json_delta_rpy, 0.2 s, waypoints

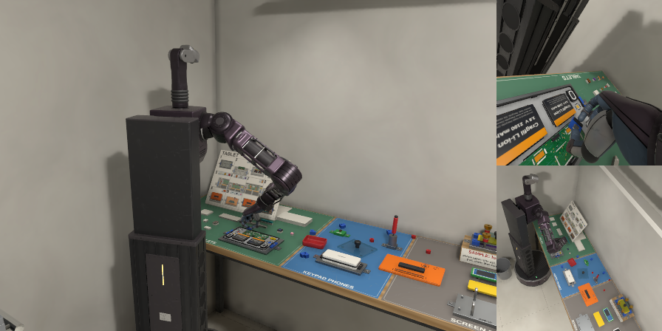R 183 -243 35, 0 3 -100, -5 100 3, 8, tips 15 24 91, 15 52 92, 6 38 52, -9 36 47, -18 35 42. Base. Camera -1351 -612 754, 94 23 -27, 24 -97 1

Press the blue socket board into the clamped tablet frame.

{"arm": {"position": {"x": -24.8, "y": -51.3, "z": -4.5}, "rotation": {"roll": -0.4, "pitch": 0.2, "yaw": -8.4}, "grip": 0.00, "thumb": {"thumb_x": 0.3, "thumb_y": 6.1, "thumb_z": -2.4}, "index": {"index_x": 1.2, "index_y": -6.7, "index_z": -3.2}, "middle": {"middle_x": 0.0, "middle_y": -0.5, "middle_z": 0.4}, "ring": {"ring_x": -0.2, "ring_y": 0.2, "ring_z": -0.3}, "little": {"little_x": 0.3, "little_y": 0.0, "little_z": 0.0}}, "base": {"forward": 0.0, "left": -0.1, "turn_left": 0.0}}
